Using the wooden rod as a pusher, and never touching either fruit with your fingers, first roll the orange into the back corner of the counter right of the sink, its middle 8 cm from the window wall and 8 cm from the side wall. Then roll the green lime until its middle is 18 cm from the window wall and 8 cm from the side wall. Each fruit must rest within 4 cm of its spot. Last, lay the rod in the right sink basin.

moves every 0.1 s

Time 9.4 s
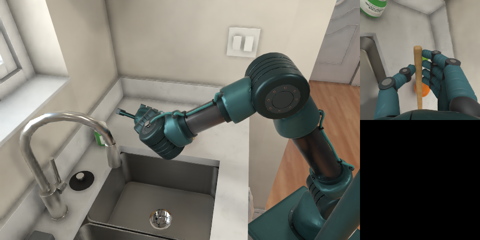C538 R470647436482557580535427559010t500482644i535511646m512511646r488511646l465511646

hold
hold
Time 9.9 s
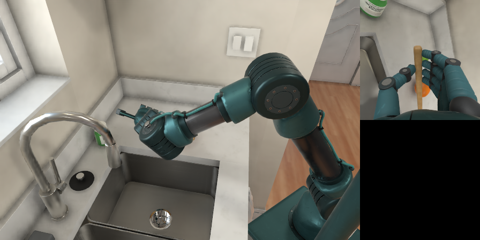C538 R470648436482557580535427559010t500482644i535511646m512511646r488511646l465511646

R503523508499500497500
R502517512499500498500
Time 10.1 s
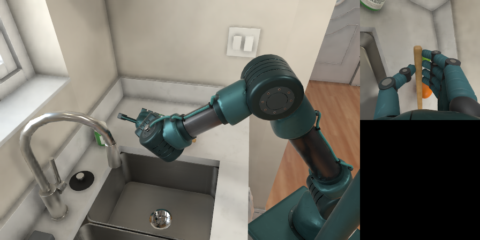C538 R471653438484558580533427560010t500482644i535511646m512511646r488511646l465511646

R502510518500498499500
R502504524500496499500
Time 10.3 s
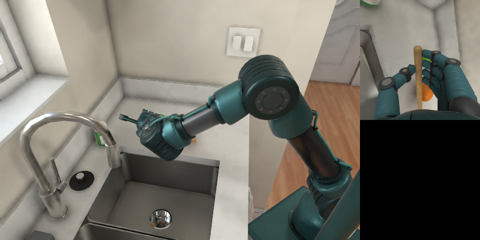C538 R471656441484558580532427560010t500482644i535511646m512511646r488511646l465511646

R503500529500493500500
R503500532500489500500
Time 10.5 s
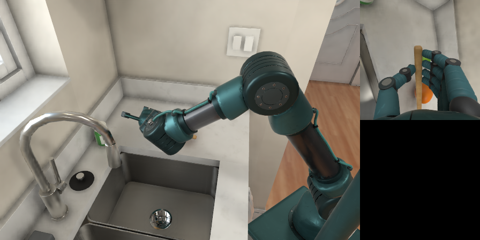C538 R471656445482558579530427561010t500482644i535511646m512511646r488510646l465510646

R503499531500485501500
R504499527500483501500
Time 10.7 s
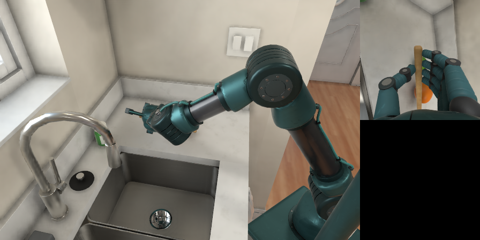C538 R472656452473558577524427564010t500482644i535511646m512511646r488510646l465510646

R504500521500482501500
R504500515500481501500
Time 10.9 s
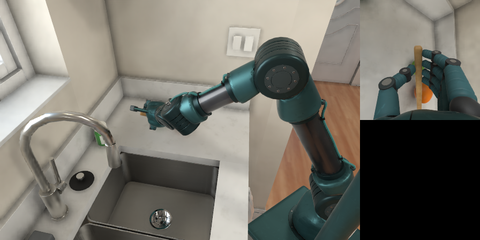C538 R473656457465558573516427566010t500482644i535511646m512511646r488510646l465510646

R505499511500481501500
R506499508500481500500
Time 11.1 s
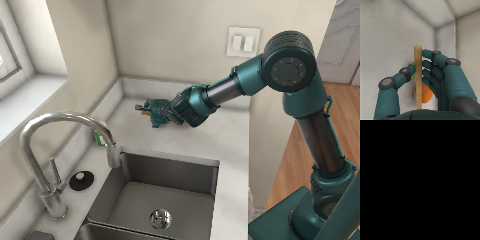C538 R473656459455558568508427567010t500482644i535511646m512511646r488510646l465510646

R506500507500481500500
R506500506499481500500
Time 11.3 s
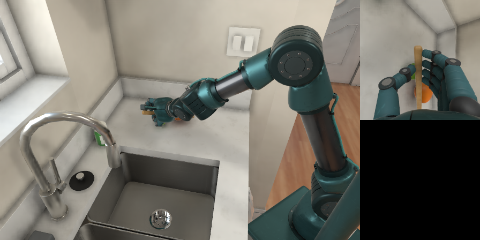C538 R474656460447558562499426568010t500482644i535511646m512511646r488510646l465510646

R506500505499481501500
R506499505499481501500
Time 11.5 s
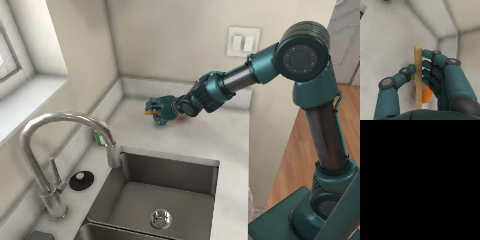C538 R475656461440558555491427568010t500482644i535511646m512511646r488510646l465510646

R506500505499482500500
R505500504499484500500
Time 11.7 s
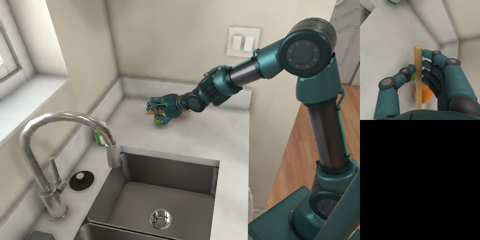C538 R476656462434558547483427566010t500482644i535511646m512511646r488510646l465510646

R504500503500486500500
R503499503500488501500
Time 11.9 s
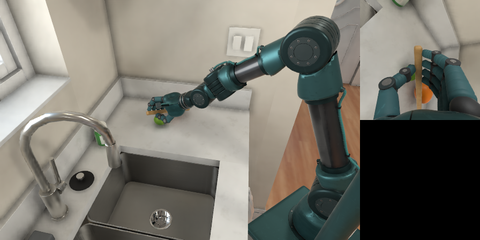C538 R477656462430558541477427564010t500482644i535511646m512511646r488510646l465510646

R502499503500490500500
R501500502499493500500
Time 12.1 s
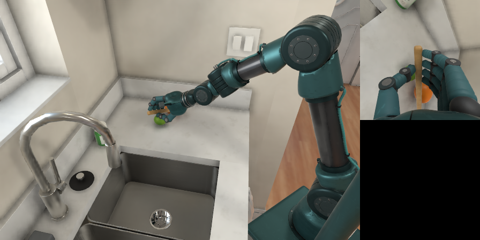C538 R478655463427558536473427563010t500482644i535511646m512511646r488510646l465510646

R501500501500496500500
hold
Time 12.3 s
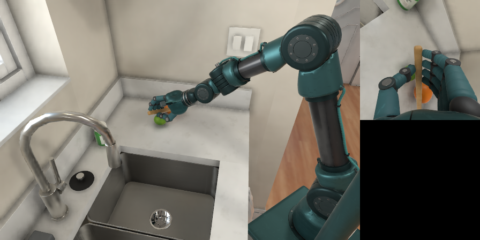C538 R478655463426558534471427562010t500482644i535511646m512511646r488510646l465510646

Rt500521491i500489496m500490496
hold
hold
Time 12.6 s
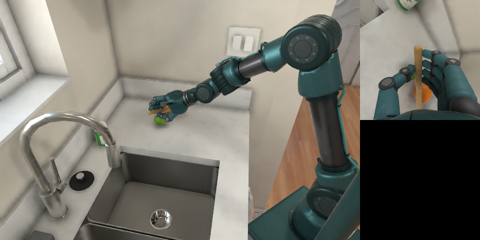C538 R478655463426558534471427562010t500482644i535511647m512511646r488510646l465510646

R501501502499494500500
R502502503499488500500
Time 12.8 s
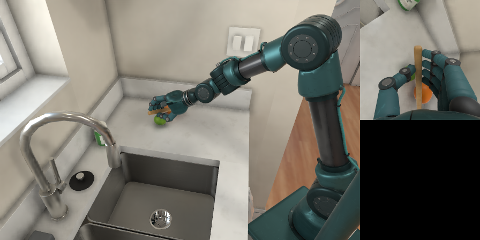C538 R478655463426558533471427562010t500482644i535511647m512511646r488510646l465510646

R503502506500484500500
R500501506500482501500
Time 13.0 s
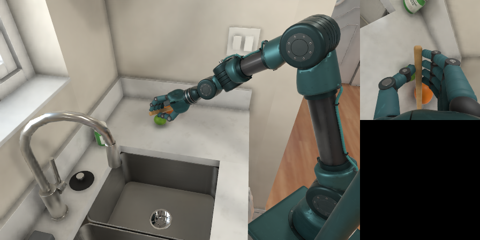C538 R479656464423558524463427558010t500482644i535511647m512511646r488510646l465510646

R494500509500482501500
R486501511500483501500
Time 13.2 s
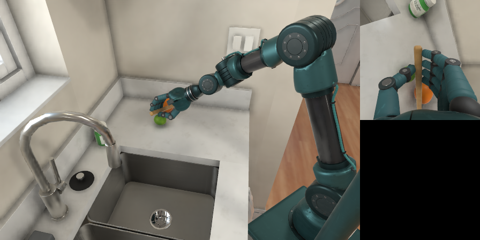C538 R478656465420558515457427553010t500482644i535511647m512511646r488510646l465510646

R478500511501487501500
R473500510500491502500
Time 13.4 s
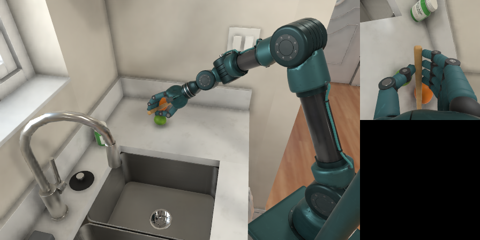C538 R474656467419558507452427548010t500482644i535511647m512511646r488510646l465510646

R469500509500495502500
R468501508
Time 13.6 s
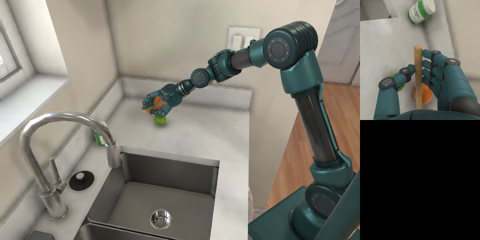C538 R468656469418557504451426547010t500482644i535511647m512511646r488510646l465510646

R468501507501500502500
R469501506501501502500
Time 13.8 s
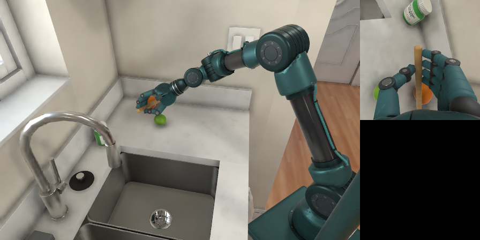C538 R462656471418556504451426546010t500482644i535511647m512511646r488510646l465510646

R469500506500502502500
R469500506500503501500
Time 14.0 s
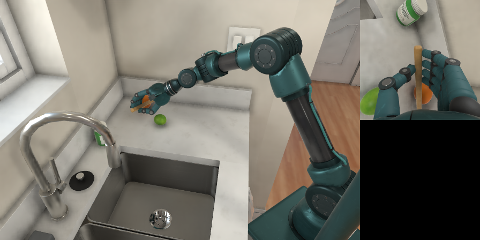C538 R456656472417556505453425546010t500482644i535511647m512511646r488510646l465510646

R471500506500504501500
R474500505501503501500
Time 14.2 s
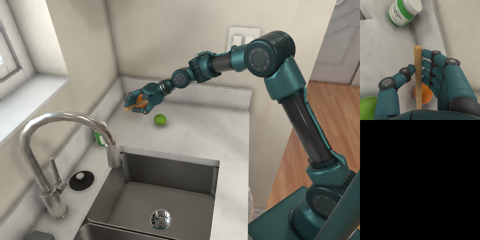C538 R450656473417555507454425548010t500482644i535511647m512511646r488510646l465510646

R479500505501502501500
R483500504500502501500i500488495
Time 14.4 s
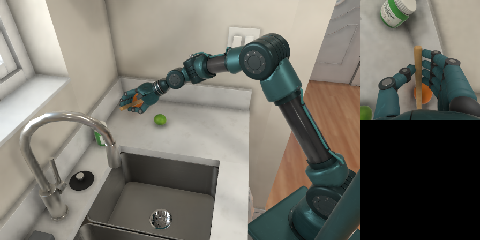C538 R445656474417555509455424548010t500482644i535511647m512511646r488510646l465510646

R487500503500502501500
R490500502
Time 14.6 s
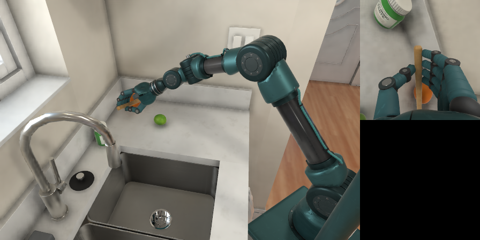C538 R443656475417555510456424549010t500482644i535511647m512511646r488510646l465510646

R494501501
hold
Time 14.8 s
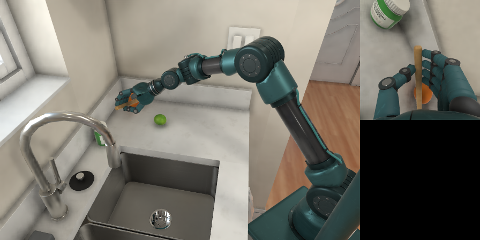C538 R441656475417554511457424549010t500482644i535511647m512511646r488510646l465510646

hold
hold
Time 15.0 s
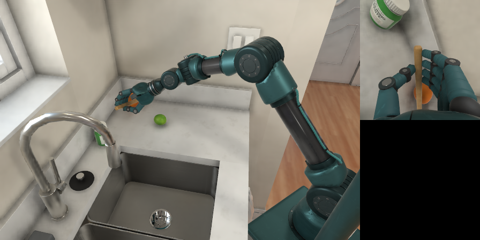C538 R441656475417554511457424549010t500482644i535511647m512511646r488510646l465510646

R509494494500502500500
R518488487501507500500
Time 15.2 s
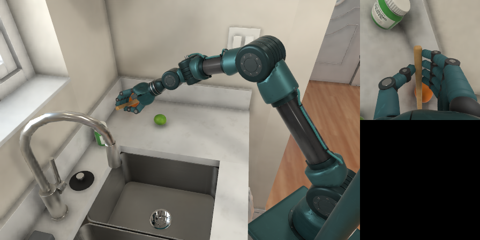C538 R443655474417554512458424549010t500482644i535511647m512511646r488510646l465510646

R522482474502516499500
R519482463502526498500
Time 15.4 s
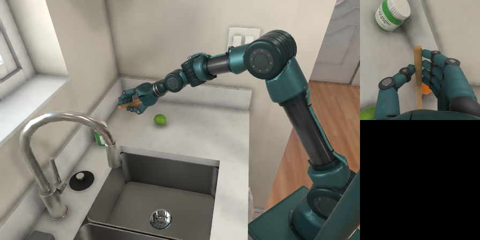C538 R447652469419555523463424553010t500482644i535510647m512511646r488510646l465510646

R513485457503531498500
R508490458504532498500
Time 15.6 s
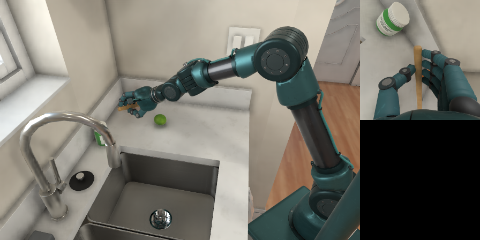C538 R450649461427555540475423559010t500482644i535510647m512510646r488510646l465510646

R503497460504532497500
R499501460504532497500
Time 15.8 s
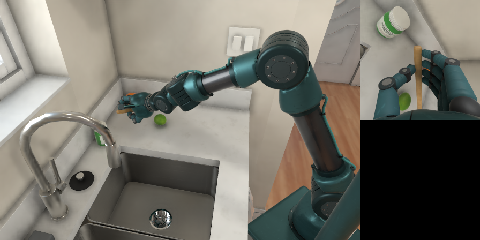C538 R450649453438555555486422561010t500482644i535510647m512510646r488510646l465510646

R498507467503528498500
R497510476503522499500
